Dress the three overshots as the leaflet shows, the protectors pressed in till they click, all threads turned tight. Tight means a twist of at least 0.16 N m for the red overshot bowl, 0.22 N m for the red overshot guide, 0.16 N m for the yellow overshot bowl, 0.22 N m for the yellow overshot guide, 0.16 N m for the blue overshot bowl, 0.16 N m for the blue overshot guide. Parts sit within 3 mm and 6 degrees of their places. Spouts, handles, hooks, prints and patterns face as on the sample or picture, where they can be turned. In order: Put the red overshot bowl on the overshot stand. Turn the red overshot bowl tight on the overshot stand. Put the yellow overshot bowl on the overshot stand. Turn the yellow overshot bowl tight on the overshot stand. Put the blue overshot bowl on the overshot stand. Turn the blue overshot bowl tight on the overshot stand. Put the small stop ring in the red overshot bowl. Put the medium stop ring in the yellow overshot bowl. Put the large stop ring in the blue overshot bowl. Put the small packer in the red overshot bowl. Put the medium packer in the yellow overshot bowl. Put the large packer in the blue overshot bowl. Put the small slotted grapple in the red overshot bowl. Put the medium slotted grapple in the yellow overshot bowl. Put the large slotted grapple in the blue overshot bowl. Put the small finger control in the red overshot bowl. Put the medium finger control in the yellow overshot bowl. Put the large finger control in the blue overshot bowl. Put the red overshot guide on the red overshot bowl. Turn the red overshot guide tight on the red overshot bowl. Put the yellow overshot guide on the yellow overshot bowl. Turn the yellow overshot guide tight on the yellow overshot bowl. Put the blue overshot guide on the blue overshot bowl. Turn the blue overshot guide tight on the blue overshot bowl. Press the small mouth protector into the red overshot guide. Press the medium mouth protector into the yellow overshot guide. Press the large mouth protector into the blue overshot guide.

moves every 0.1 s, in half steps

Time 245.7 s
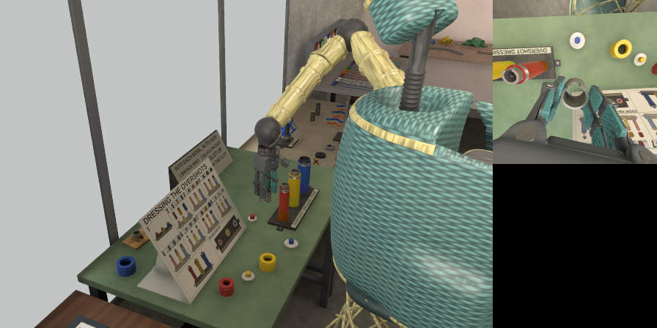C528 R518713598499600499431499428043e598592664

R547456585e617496514
R549468588502504498500
R552482590
R552492594500504500500e617526506
R552498594e611536503
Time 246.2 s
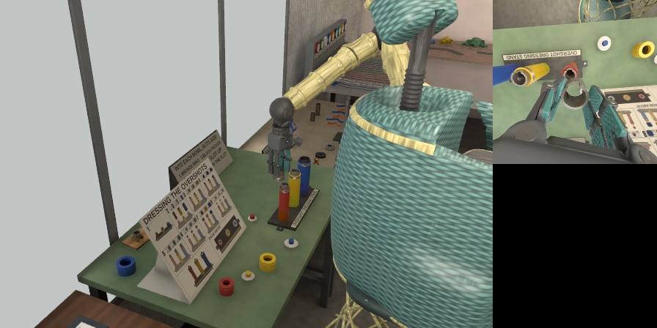C528 R531705622500600499429499430043e630595667

R552500594502504500500e604536499
R552500594502504498500e597536494
R552502594502504498500e592540491
R552502594e588542489
R553500596502504500500e583544486
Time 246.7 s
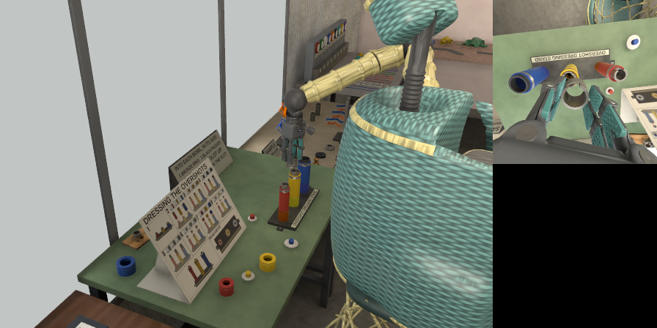C528 R545705647499600499427499432043e657606666

R553502596e574542484
R552504594502504498500e564542484
R549504586e556542485
R543506575
R528512552
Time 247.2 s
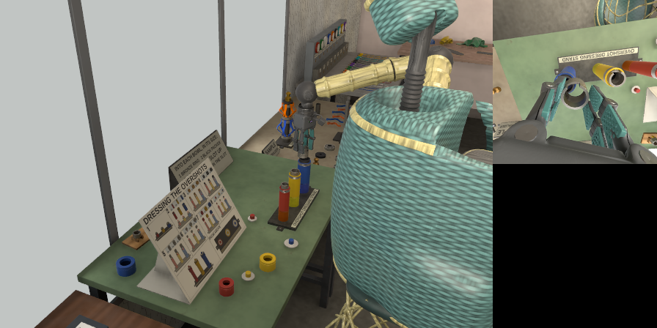C528 R558706671500600499425499434043e675617661

R513518524
R503512507
hold
hold
hold
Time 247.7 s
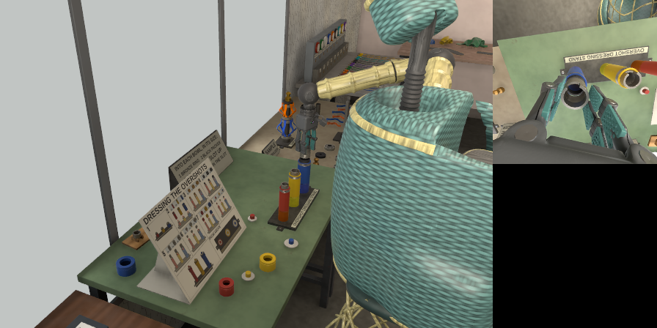C528 R560709674500600500425500434043e676618661

hold
R498502500
R498504500500498500500
R498506498
R500508498
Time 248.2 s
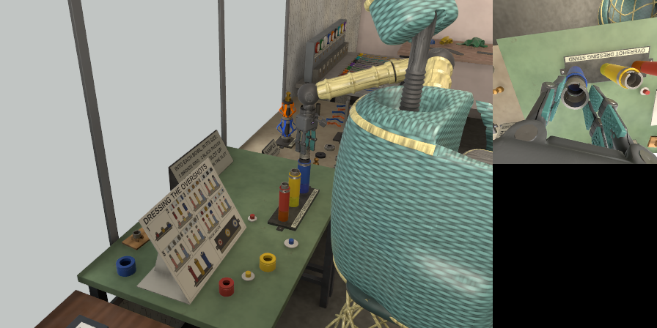C528 R560710674500600500426500433043e675618661

R500510498
R500510498
R500510500
R500512498
R500516498
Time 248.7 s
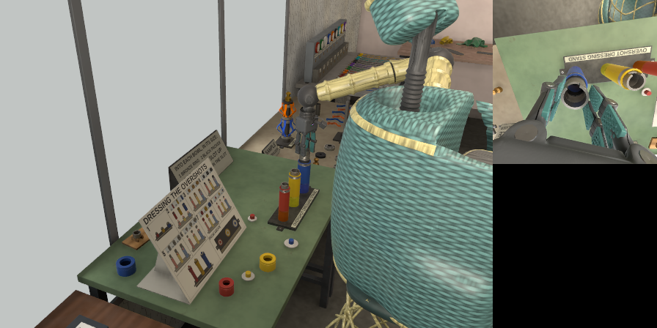C528 R560712674500600500426500433043e674618662

R500518500
R500520500
R500518500
R500518500
R500518500
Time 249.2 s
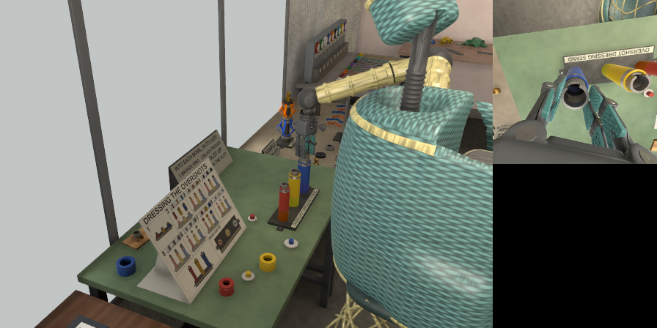C528 R560715674500600500426500433043e673618662

R500520500
R500522500
R500520500
R500518500
R500518500
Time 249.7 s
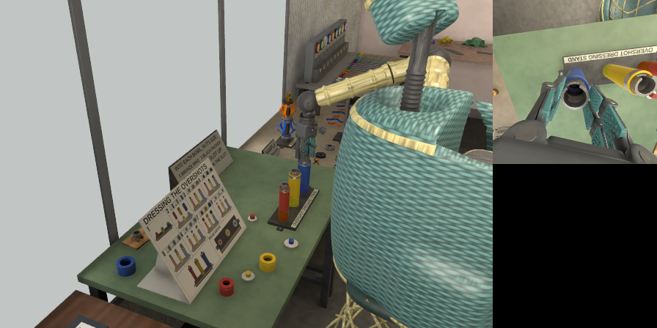C528 R560718674500600500426500433043e672618663

R500518500
R500520500
R500520500
R500518500
hold
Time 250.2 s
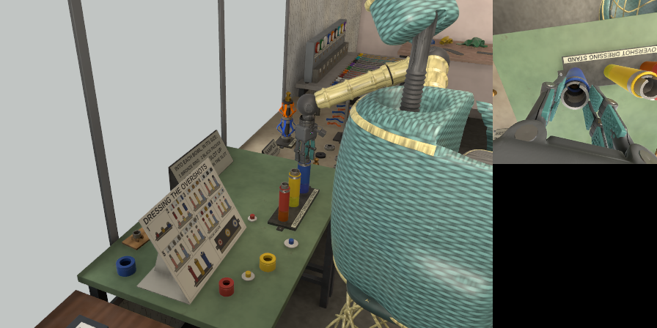C528 R560721674500600500426500433043e671617663

hold
hold
R500504500
R500500500500500500511
hold
hold
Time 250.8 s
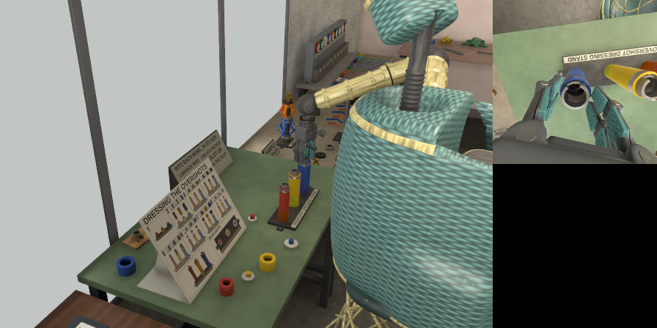C528 R560721674500600500426500433054e671617663

hold
R499496496
R500480498
R494462499500502500494
R465452498500510500500e477478506
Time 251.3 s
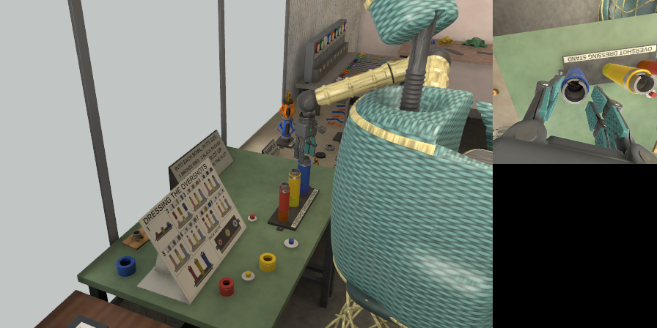C528 R559716674500600500425500434048e672617663

R434452496500520500500
R407470493500534500500
R390490490500548500500
R388500487500562500500e374452520
R389502482502572500500e376464513
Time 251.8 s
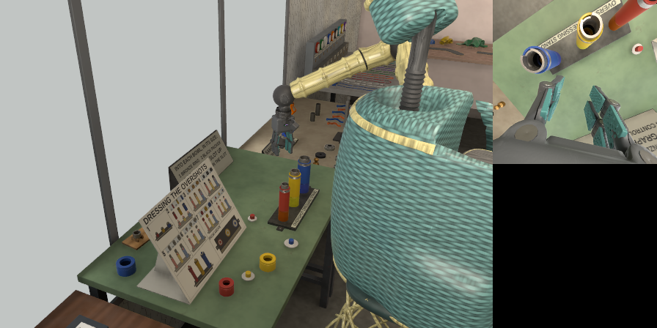C528 R533711672501600500404501471048e645603668

R393502482502576502500e381470506
R395502481500576502500e384476502
R394502477500576502500e383478496
R393504473500576502500e382478490
R394502467500576502500e387482485
